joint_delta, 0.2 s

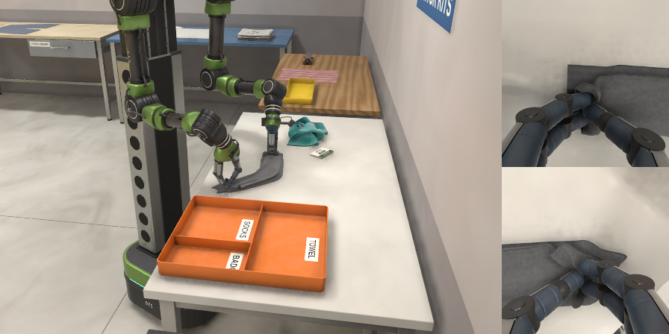R joints 6 -7 106 38 -87 109, 440 -192 25, -1 0 -100, -38 -93 0, 0, tips 0 -10 144, 12 2 146, -12 2 145. L joints -7 -14 113 31 -74 127, 403 125 26, 0 0 -100, 53 -85 0, 0, tips 0 7 145, 12 -3 146, -12 -3 147. Torso joints 666. Base. Camera 1372 -1285 762, -55 72 -43, 80 61 0

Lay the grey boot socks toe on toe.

R500496498500505496500t500520490i500485492m500487493 L500495497501506496500t500480490i500516492m500517492
